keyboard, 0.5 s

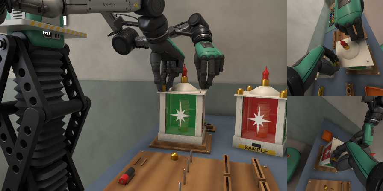R 53 56 645, 0 100 0, 55 1 83, 9, tips 16 35 124, 24 59 125, 6 58 124, -10 40 60, -21 40 55. L 185 54 714, 1 100 1, -9 -1 100, 10, tips 16 -35 124, 23 -60 125, 6 -60 125, -9 -41 62, -21 -40 56. Base. Camera 1028, 0 13 99, 100 0 0

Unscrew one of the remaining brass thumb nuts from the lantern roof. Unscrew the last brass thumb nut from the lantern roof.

R> d1 r1 q52 l1 x9 ring 0 1 -3 little 0 1 -2 L> a1 r1 k1 q52 x10 thumb -1 -1 -1 index 0 1 -1 middle 0 1 -1 ring -1 0 -3 little 0 0 -3
